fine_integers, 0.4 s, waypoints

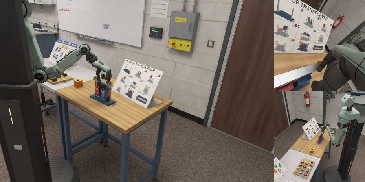R 168 -479 1059, 0 -1 -100, 0 -100 1, 19, tips 19 27 149, 21 78 148, 8 53 89, -14 48 79. Base. Camera -1127 -687 1569, 92 -2 -40, 1 -100 7
16817,-47896,105895,31334,-64,22,1869,1897,2740,14863,2075,7767,14801,823,5270,8928,-1351,4843,7942,0,0,0

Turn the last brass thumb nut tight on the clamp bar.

19203,-50488,105738,31379,20,39,2155,1909,2756,14863,1914,8410,14960,816,5282,8931,-1349,4850,7925,-2,0,5
